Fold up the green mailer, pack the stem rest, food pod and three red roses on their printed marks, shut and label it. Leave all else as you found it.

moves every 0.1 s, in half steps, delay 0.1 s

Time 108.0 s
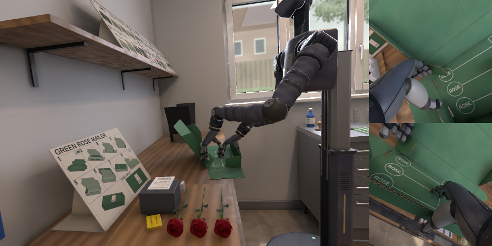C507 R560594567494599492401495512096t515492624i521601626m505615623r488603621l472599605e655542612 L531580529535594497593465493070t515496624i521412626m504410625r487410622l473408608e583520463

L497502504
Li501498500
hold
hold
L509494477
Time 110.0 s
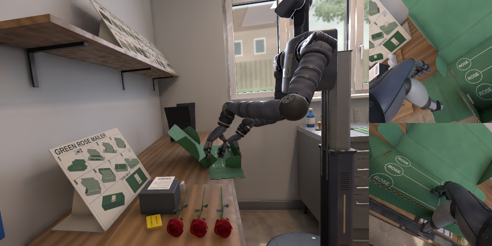C507 R560594567494599492401495512096t515492624i521601626m505615623r488603621l472599605e655542612 L537572510512599499599488492096t515510623i521396624m504395625r487395621l473399604e597518437

L528504485503500537500r500491496
L528504485503500537500
L528506485503500537500
L528506485502500538500e553506477
L527506483502498538500e551506480
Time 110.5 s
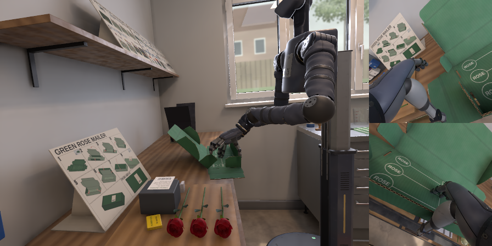C507 R560594567494599492401495512096t515492624i521601626m505615623r488603621l472599605e655542612 L544573506477597502597523492096t515522617i521384618m504384620r487383616l472389597e612520428

L526508484504498538500
L526510484504500538500
L528514476502500538500
L532522470502500538500
L532528463502500538500e538502496
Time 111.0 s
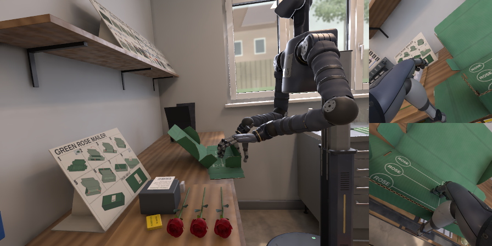C507 R560594567494599492401495512096t515492624i521601626m505615623r488603621l472599605e655542612 L552575500440580505580560494096t515522617i521384618m504384620r487383616l472389597e627522425

L531530461503498537500e530504500
L528530467504500538500e523514510
L525530475503500539500e518522522
L517532484502500538500
L508532494502500535500
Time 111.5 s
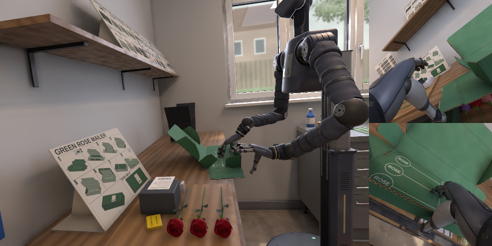C507 R560594567494599492401495512096t515492624i521601626m505615623r488603621l472599605e655542612 L559582492416553507553585496096t515522617i521384618m504384620r487383616l472388597e632526429

L491522500503500528500
L472514503501500520500
L456508503501498511500
L452504503500498504500
L468502503
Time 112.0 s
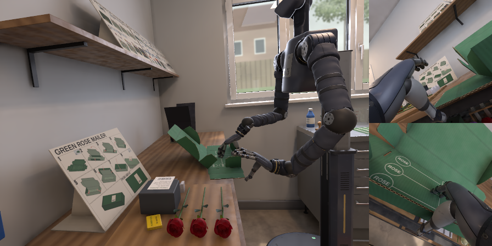C507 R560594567494599492401495512096t515492624i521601626m505615623r488603621l472599605e655542612 L552585492408538507538592497096t515522617i521384618m504384620r487383616l472388597e628532439

L488502502500500500500
hold
hold
L498484501501500506500t501500501
L498468501502500512500
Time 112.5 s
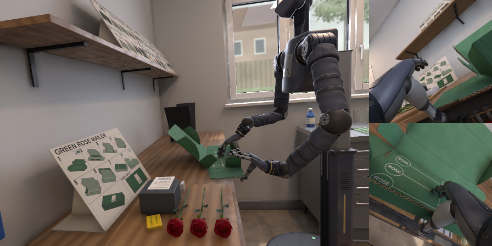C507 R560594567494599492401495512096t515492624i521601626m505615623r488603621l472599605e655542612 L550585492407537507537593497096t515523617i521384618m504384620r487383616l472388597e628532439

L495462503t500499501
L488460506502502499500
L480460508503502485500
Ri500501500 L475460513508500476500t501498500
L478462518512498471500
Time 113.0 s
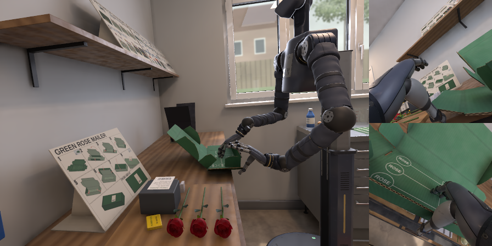C507 R560594566494599492401495512096t515492624i521601626m505615623r488602621l472599605e655542612 L548574494409540509541591499096t515524617i521384618m504384620r487383616l472388597e628527432

L480466522515496468500t500497501
L481468524515494468500
L476470524516496469500
L467478519518502470500
L458488515522506473500e470482486
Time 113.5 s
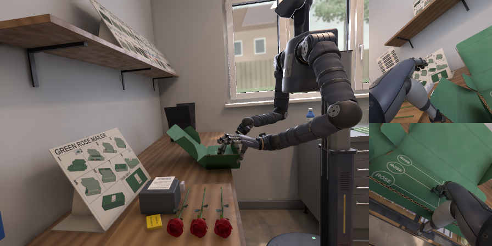C507 R560594566494600492401495512096t515492624i521604625m505615623r488603621l472599605e655542612 L543567499425564514566574513096t514522617i521384618m504384620r487383616l472388596e626524428

L454494511525508475500
L452496512525510475500t502499501
L455496512525510474500t502500500
L455496512525510474500
L454498511525510474500
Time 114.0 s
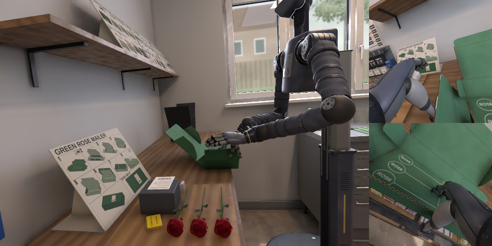C507 R560594566494600492401495512096t515492624i521603625m504615623r488603621l472599605e655542612 L531566504446575539584549522096t515521618i521384618m504384620r487383616l472387596e617519425

L455500512523510475500t502501500
L456502514523512475500
L457504520523514475500
L459510526520514474500
L459514530517516473500
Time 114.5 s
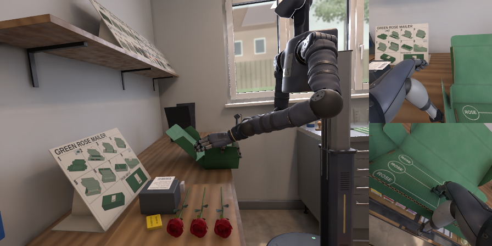C507 R560594566494600492401495512096t515492624i521603625m504615623r488603621l472599605e655542612 L521566508468574559595525519096t515523617i521384618m504384620r487383616l472387596e605513425

L460516532517518473500
L460516532518518475500
L460516532517518473500
L460516532516516474500t502499500
L472514537511514478500
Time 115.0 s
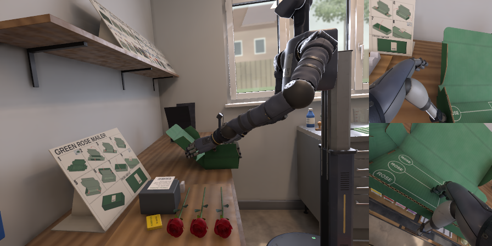C507 R560594566494600492401495512096t515492624i521603625m504615623r488603621l472599605e655542612 L511570518499567575600498503096t515523617i521384618m504384620r487383616l472387596e583500433

L488516547504512482500
L497516551499510485500
L501516549497510486500
L500510530
L498504513
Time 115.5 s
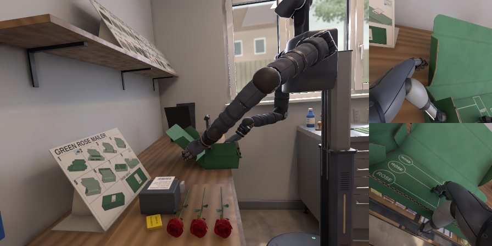C507 R560594566494600492401495512096t515492624i521603625m504615623r488603621l472599605e655542612 L510574529517563576598483492096t515522617i521384618m504384620r487383616l472387596e569490447

Lt502500500
L500504504
hold
L497504508499500498500
L489508517499506498500
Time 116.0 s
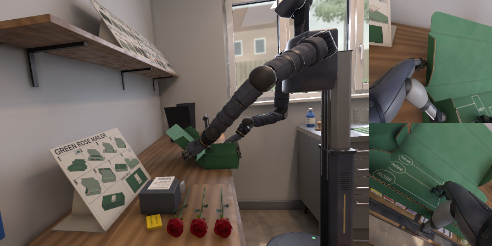C507 R560594566494600492401495512096t515492624i521603625m504615623r488603621l472599605e655542612 L510574530518563576598483492096t515522617i521384618m504384620r487383616l472387596e568490448

L481512524499508498500t502500500
L487518527498506496500
L499522523498502496500
L513520516499500498500
L524516508499500498500
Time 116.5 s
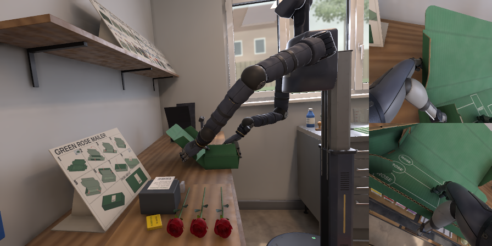C507 R560594566494600492401495512096t515492624i521603625m504615623r488603621l472599605e655542612 L508577534524563574597480486096t517522617i521384618m504384620r487383616l472387596e564489457

L531514504t499500500i501501500
L533514503
L533514503t497500500
L535514502
L535514502t496500500
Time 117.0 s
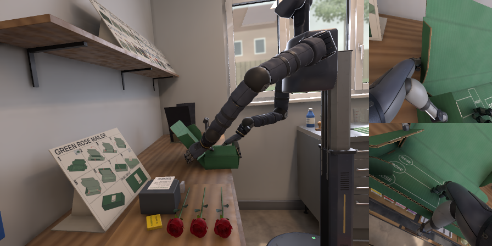C507 R560594566494600492401495512096t515492624i521603625m504615623r488603621l472599605e655542612 L515579534524563574597479486096t518522617i521384618m504384620r487383616l472387596e567491451

L535514502
L535514502t495500501
L533514503
L532514501t495499500i500501501
L530512500t495498500
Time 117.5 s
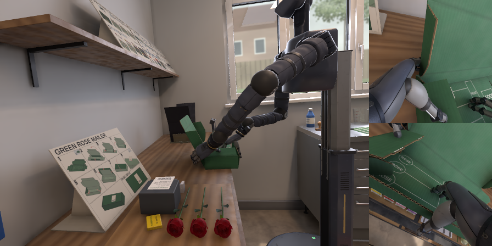C507 R560594566494600492401495512096t515492624i521603625m504615623r488603621l472599605e655542612 L523580534524563574597479486096t517523618i521384618m504384620r487383616l472387596e572495446

L530512500
L530512500t495499500
L531512499t494498500
L527510499
L517510502
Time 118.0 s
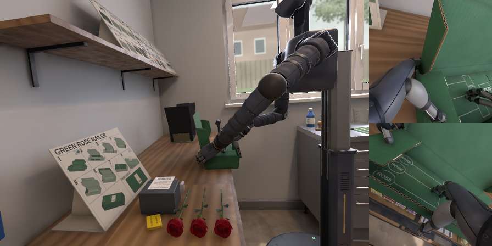C507 R560594566494600492401495512096t515492624i521603625m504615623r488603621l472599605e655542612 L529581533524563574597479486096t515522617i521384618m504384620r487383616l472387596e576499441

hold
L506510503
Lt495500500
Li499502501
hold
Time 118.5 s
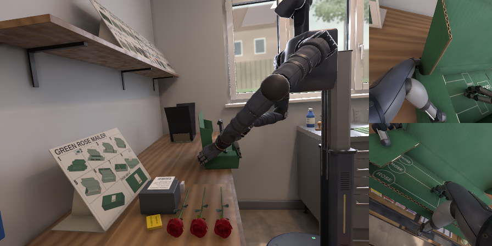C507 R560594566494600492401495512096t515492624i521603625m504615623r488603621l472599605e655542612 L530582533524563574597479486096t515522617i521384618m504384620r487383616l472387596e576499441

hold
hold
hold
R502522504 L507512501489492510500e533538485
R496522505 L510514497478484518500i500502501e556560477
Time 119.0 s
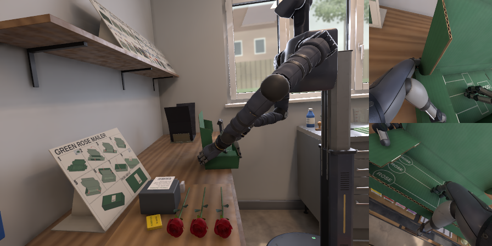C507 R560594566494600492401495512096t515492624i521603625m504615623r488602621l472599605e655542612 L530582533523564574597479487096t515523617i520384618m504384620r487383616l472387596e578501440

R499522503 L505512488477476517500t496499500e562562481
L499508480481468512500i501501500e557554488
L495510478482464509500t496498500
Rt500497499i500504499r500508500l500506497 L493510479482464509500t498494503i501504503m500504503r500505503l500509507
Rt500496498i500505498 L498508479484464508500t499487507i500510506m500512506r500513506l500516510
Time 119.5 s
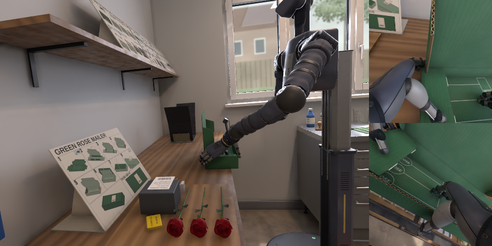C507 R559594567494600492401495512096t515492624i521602626m505612623r488599621l472600605e654542611 L531583528497578562598490519096t516523617i521386619m504384620r487384617l472389598e590513437

Rt500496499i500505498m499493503r500509500 L502506478485464506500t499487506i500511506m500512505r500513505
Ri500505498m499492503 L508508480486462503500t499485506i500514504m500513503r500512503l500509505
Rm499491504r500500501 L509508479488462502500t498481505i500511502m500511501r500512500l500505502e518528518
Ri500506498m500490504r500499500 L511506478488462502500t498484504i500511500m500513500r500512500l500504502e515526519
Ri500503499m500489504 L511506478487462500500i500510500m500512500r500512500l500503501e513528525
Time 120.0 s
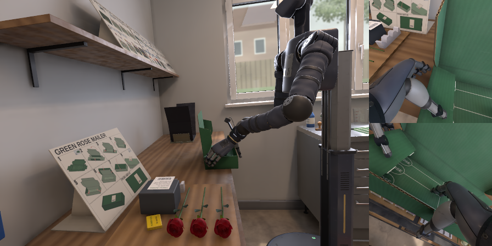C507 R559594566494599492401495512096t515488623i521604625m504611623r488608622l472605602e654542611 L533583524479584550588493548096t518514622i521404626m504402625r487403622l472407608e595520441

Ri500501500m500489504 L510508481487462498500i500509500m500505500r500506500l500504501e511528530
R504524503m499488504 L512510485487462493500t496489502i500504500m500505500r500505500e508526537
Rm499488504 L511510487489462492500t496483501i500502500r500502500e505524540
Rm499488504 L512512489490462489500t496487502i500502500
Rm499488503 L510516488489464488500t498476502i500509500m500505500
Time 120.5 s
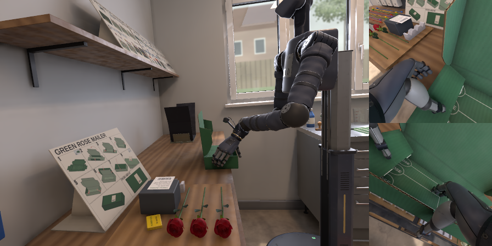C507 R558594567494599492401495512096t515488623i521606624m504609625r488607621l472605602e654542612 L538585521470590532563493577076t518503624i521413626m504413625r487413622l473415610e597527451

Rm499487503 L508518489491464487500t498474501i499512499m500507499r500506500l500502499
L503522494495466482500t498483501i500506500m500504500l500502499
Rm499487503 L500526496496468479500t499489499i500503499m500504499r500508500l499505499
Rm499486503 L500522500485476488500t499504498i500490500m500495500r500496500l499494499
L505516504471486497500t499506498i500491500l500495499
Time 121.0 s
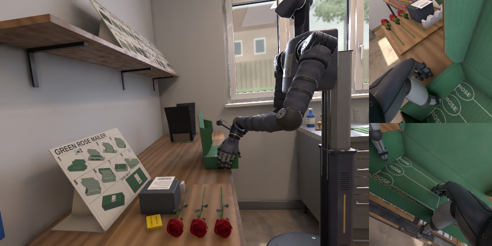C507 R558593567493599492401494512096t515488623i521606624m504608625r488607621l472605602e654542612 L540589520476595521540490591052t516488625i521423625m504419625r487420622l473420611e596531464

L507510510465492502500t498506499m500495501l500492498e485502562
Rm500486503 L506506512466494504500
L502502508479496502500t498500500l499496499
Lt498499500
Rm499485503 Lt498498500
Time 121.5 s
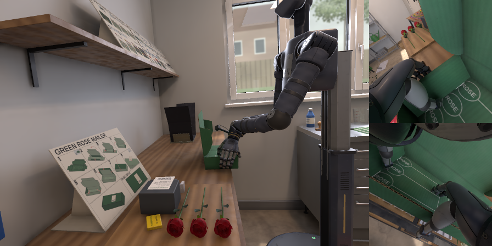C507 R558593567493599492401494512096t515488623i521606624m504608625r488607621l472605602e654542612 L542590522474596496534513593067t515496624i521414625m504414625r487414622l473413610e594531476

Ll500499500
L497504499t498497501
Lt498496501i500501500m500501500r500501500
Lt500497501i500505500m500505500r500505500l500504500
Rm500484503 Lt500499500
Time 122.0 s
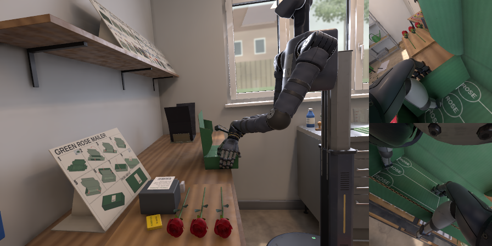C507 R558593567493599492401494512096t515488623i521606624m504608625r488607621l472605602e654542612 L542590521474596496534513593066t515495624i521415625m504414625r487414622l472411609e594531476

L497504499t500501500i500505500m500505500r500505500l500504500
Li500505500m500505500r500505500l500504500
Li500505500m500505500r500505500l500505500
Rm500483503 Li500505500m500505500r500505500
Li500505500m500505500r500505500l500504500
